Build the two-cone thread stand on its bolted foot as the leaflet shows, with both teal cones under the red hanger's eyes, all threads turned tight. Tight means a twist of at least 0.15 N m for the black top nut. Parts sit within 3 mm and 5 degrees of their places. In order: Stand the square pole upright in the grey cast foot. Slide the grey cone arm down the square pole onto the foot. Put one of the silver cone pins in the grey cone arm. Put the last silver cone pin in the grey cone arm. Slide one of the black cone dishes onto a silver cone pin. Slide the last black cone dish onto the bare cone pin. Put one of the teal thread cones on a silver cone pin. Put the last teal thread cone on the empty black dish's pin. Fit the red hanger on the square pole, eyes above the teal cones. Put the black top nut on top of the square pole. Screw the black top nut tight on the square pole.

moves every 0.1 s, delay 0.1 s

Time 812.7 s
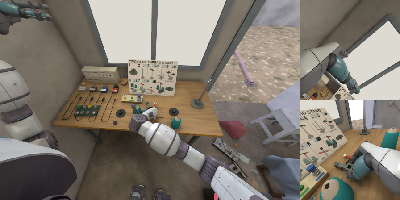C551 R496681368482574565596500527012t521535652i524580654m508554586e573648262 L390529387583514554554506416086t521514652i522371653m508445593e376626283

Ri503480494m500500496
Rt503520495m500500496
Ri503479494m500501497
hold
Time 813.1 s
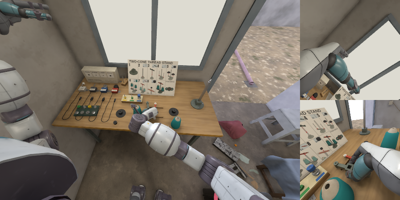C551 R496681368482574565596500527012t521535652i524580654m509554581e573648262 L390529387583514554554506416086t521514652i522371653m508445593e376626283

Rm500502498
hold
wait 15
Rt504520494
hold
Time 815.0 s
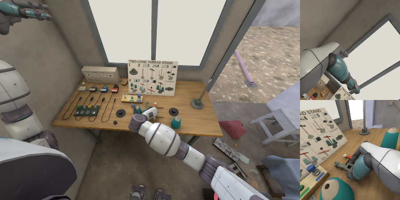C551 R496681368482574565596500527013t521535653i523580654m509556578e573648262 L390529387583514554554506416086t521514652i522371653m508445593e376626283

hold
hold
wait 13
R500483500 L514508499499500501500t500498501i500509502
R502465500e504495508 L530516498498501503500t500494501i500513502
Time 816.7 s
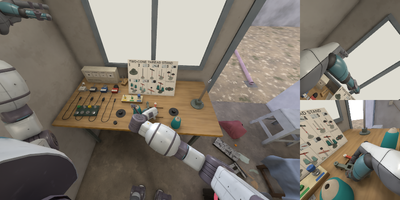C551 R496681368482574565596500527013t521535652i523581655m509556578e573648262 L390528387583514554554506416086t521514652i522371653m508445593e376626283

R508450502500498500500e513490513 L544522498498501505500t500491501i500514501
R516444503500495499500e522487513 L551525498497501505500t500489501i500511500
R522441503500493500500e528485512 L555528497496502505500t500489501i500510500
R525441504500492500500e532483512 L556528496496502506500i500510500
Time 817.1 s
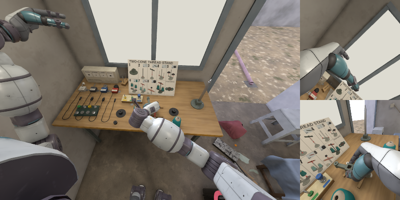C551 R500663369480574564595500530013t521535652i523581655m509556578e579645266 L406537387582520553553506415068t522505654i522387654m508445593e381631280

R526441505500492500500e532481513 L555529497497502506500t500496498i500511500
R527441505500492500500e532479513 L555529497497502506500t500494499i500511500
R529443505500491500500e535477511 L555529497496502506500t500491499i500511500
R533445506500489500500e539475507 L555528497496502506500t499490500i500510500
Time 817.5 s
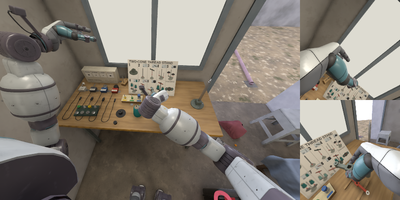C551 R510638371473574561591500541013t521535652i523581655m509556578e592637272 L430550386582529550551506414052t522495653i522401654m508445593e387636277

R540450508500487500500e547472501 L555528497496502506500t500490500i501511500
R546455509500486500500e554468493 L556528497496502506500t500489500i501511500
R552462509500484500500e561465483 L556528497497502506500t500489500i501511500
R557468510500482500500e565461473 L556528497497502506500t500489500i500504500
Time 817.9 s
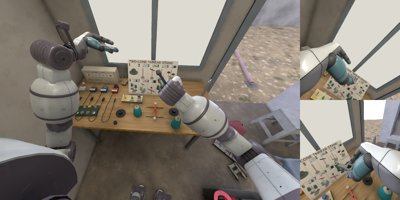C551 R525617374463575555583500556013t521535652i523581655m509556578e611625273 L453563385580539546548505412032t521483653i523415655m508445593e394640278

R561479511500480500500e566460463 L555530497496502506500t500490500i500504500
R564484513500479501500e562457458 L555528497496502506500t500490500i500502500
R566492513500479501500e556456456 L555529497496502506500t500490500
R566495513501479501500e548455458 L556528497497502506500t500495499i501507498m500500498
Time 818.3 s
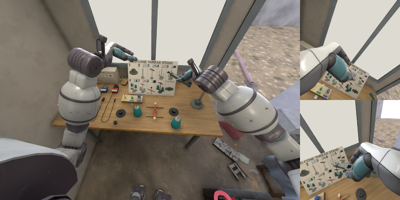C551 R549607378449575542564500577013t521535652i523581655m509556578e637608260 L476575384577548542546505411016t521470653i523421655m508445593e405644280

R566499513500479501500 L556529497497502506500t500501500i500500501m500500499
R567500514500480501500 L555527497497501505500t500499501i500498501
R566502514500481501500 L553527497496501505500t500496500i500502500
R563504514501482501500 L551528497496502505500t500499500i500499500m500500501
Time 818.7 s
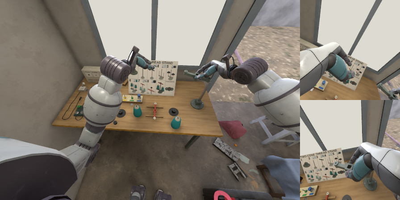C551 R575605383439575524537501593013t521535652i523581655m509556578e654591246 L500588383574556538543504410012t521466653i524422655m508445592e419647283

R561504515501482501500 L552527498497502506500t500498500e531503505
R558506514500482501500 L553528497497502506500e530501507
R550505512500484500500 L555528497496502506500t500499500e518494516
R542506509500487500500 L555529497496501505500e511489523
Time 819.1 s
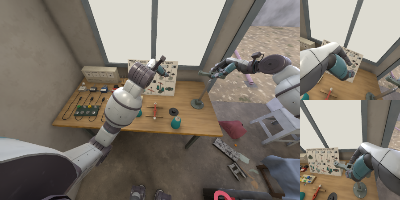C551 R600606388434575506511501599013t521535652i523581655m509556578e656585247 L522600381570563533541503409009t521463653i524422655m508445593e432649286

R532502507501489500500 L551526498497501505500e508486526
R524504505500492499500 L547526497497502505500e512487524
R514502503500495499500 L542522498498502504500e510486524
L536518498498501503500e509486523
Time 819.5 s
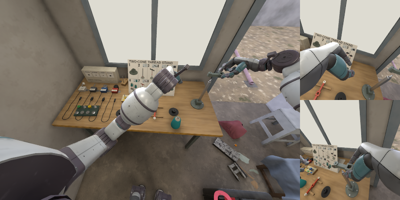C551 R615608390433574495494501600013t521535652i523581655m509556578e653586254 L544612380565570529539502408009t521462653i524422655m508445593e438644295

L527515498498501503500e505485522
R500499500 L521511499498501502500e505489516
L512506500
hold
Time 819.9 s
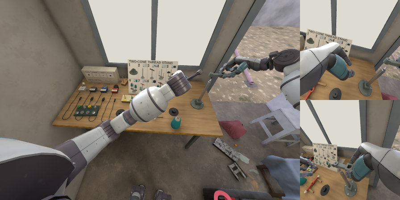C551 R616609390433574494492501600013t521535652i523581655m509556578e652586256 L557619380562574526538501408009t521462653i524422655m508445593e441638304

L500500499
hold
hold
hold
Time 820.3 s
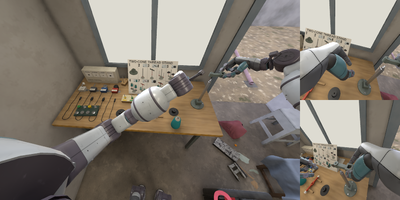C551 R616609390434574494492501600013t521535652i523581655m509556578e652586256 L558620380562574526538500407009t521462653i524422655m508445593e442638304

hold
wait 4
R484501499
R469503497500501501500
R464507496
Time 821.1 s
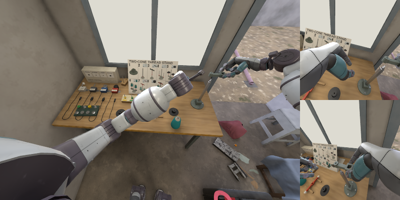C551 R614609390434574494492501600013t521535652i523581655m509556578e652586256 L558620380562574526538500407009t521462653i524422655m508445593e441638304

R471509497
R483513498500500501500
R494516499
R500512500
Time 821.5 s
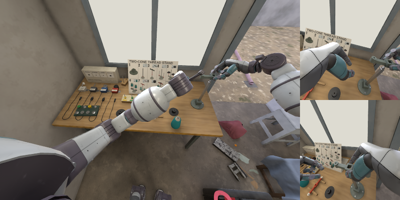C551 R603613389433574495493501600013t521535652i523581655m509556578e651590254 L558619380562574526538500407009t521462653i524422655m508445593e442638304

hold
Rt505520495
hold
hold
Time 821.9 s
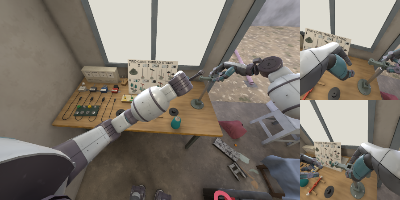C551 R602616389432573495493501600013t521535653i523581655m509556578e651591254 L558619380562574526538500407009t521462653i524422655m508445593e441638304

hold
R500501500
R500503500
R500504500
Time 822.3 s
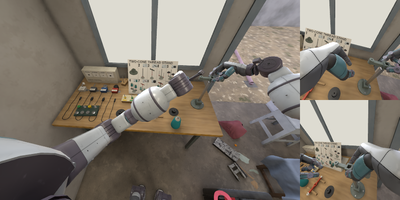C551 R602616389432574495493501600013t523535653i523581655m509556578e651591254 L558620380562574526538500407009t521462653i524422655m508445593e441638304

R500505500
R500505500
R500506499
R500505499
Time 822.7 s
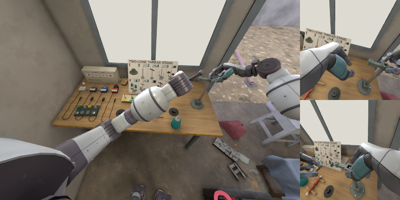C551 R602618389432574495493501600013t523535653i523581655m509556578e650592254 L558620380562574526538500407009t521462653i524422655m508445593e441638304

R500505500
R500504500t502520494
R500505500
R500500500
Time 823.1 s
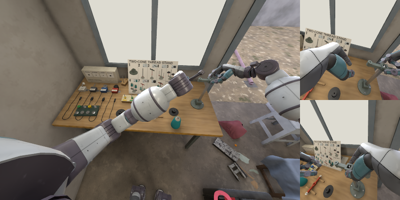C551 R602620389432573495493501600013t523535653i523580655m509556578e650593254 L558619380562574526538500407009t521462653i524422655m508445593e441638304

hold
hold
hold
hold
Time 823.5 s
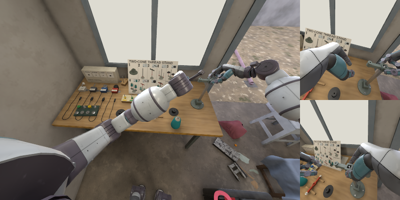C551 R602620389432574495493501600013t522535653i523581655m509556578e650593253 L558619380562574526538500407009t521462653i524422655m508445593e441638304

R500499500
hold
R500498500
R500497500
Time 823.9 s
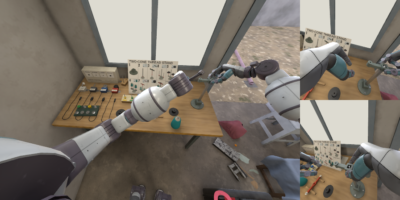C551 R602620389432574495493501600013t522535653i523581655m509556578e650593254 L558620380562574526538500407009t521462653i524422655m508445593e441638304

hold
hold
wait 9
R500500500
R500501500
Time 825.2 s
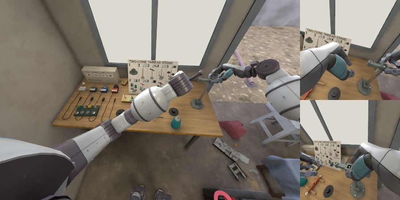C551 R602619389432574495493501600013t522535653i523581655m509556578e650593254 L558620380562574526538500407009t521462653i524422655m508445593e441638304

R501503500
R501503500
R500503500
R500503500
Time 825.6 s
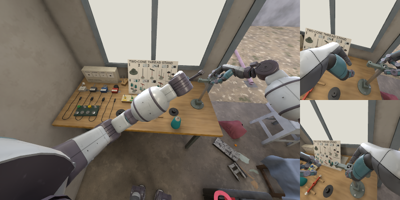C551 R602621389432573495493501600013t522535653i523581655m509556578e650593254 L558620380562574526538500407009t521462653i524422655m508445593e441638304

R500504500
R500504500
hold
R500501500
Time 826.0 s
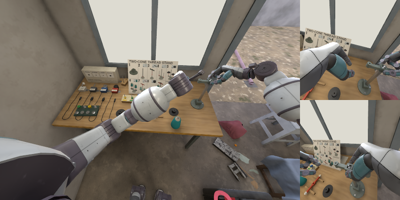C551 R602622389432573495493501600013t522535653i523581655m509556578e649594254 L558620380562574526538500407009t521462653i524422655m508445593e441638304

hold
hold
R500515499
R500532499
R500546499
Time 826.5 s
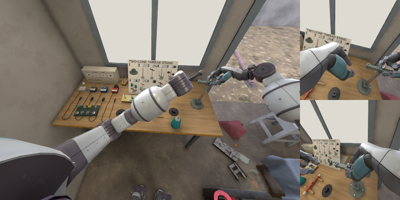C551 R602627389433574495493501600013t522535653i523580655m509556578e649595254 L558619380562574526538500407009t521462653i524422655m508445593e442638304

R500549501
R500552500e488518501
R500552500e488517501
R500548500
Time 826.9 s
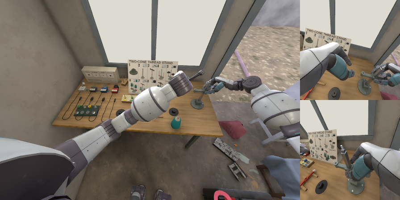C551 R602648389432573494493501600013t522535653i523581655m509556578e644603253 L558620380562574526538500407009t521462653i524422655m508445593e441638304

R499546499
R499539500
R500531500 L500499500
R500523499
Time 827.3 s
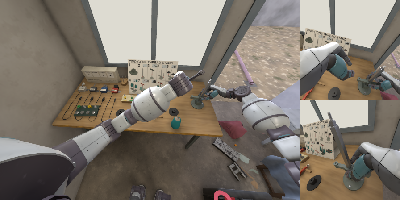C551 R602666389432573494493501600013t522536653i523581655m509556578e638610254 L558620380562574526538500407009t521462653i524422655m508445593e441638304

R500516499
R500508500
hold
hold
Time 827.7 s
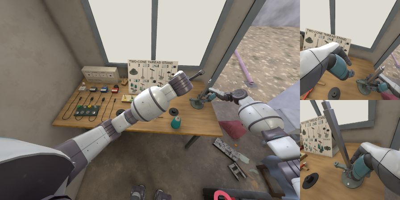C551 R602672389432573495493501600013t522536653i523581655m509556578e635613255 L558619380562574526538500407009t521462653i524422655m508445593e442638304

Rt502519494i504478492
hold
R500500500
hold
